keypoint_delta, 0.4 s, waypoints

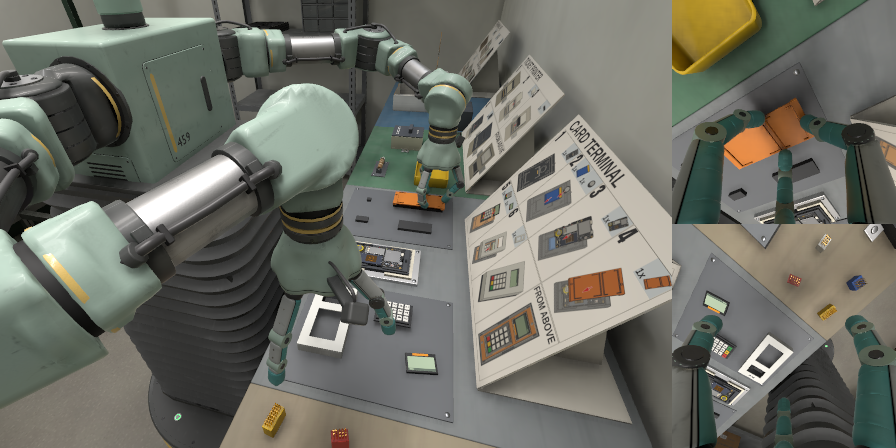R -28 350 269, 0 100 0, -100 0 9, 142, tips 0 -82 147, 71 41 147, -71 41 147. L 224 454 715, 0 100 0, 97 0 -26, 49, tips 0 29 146, 31 -15 147, -30 -16 147. Base. Camera 486, -2 60 80, 100 3 0

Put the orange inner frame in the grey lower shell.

R500500500 L499480498486500504514500497t500495498i487505496m512505496 B500500500
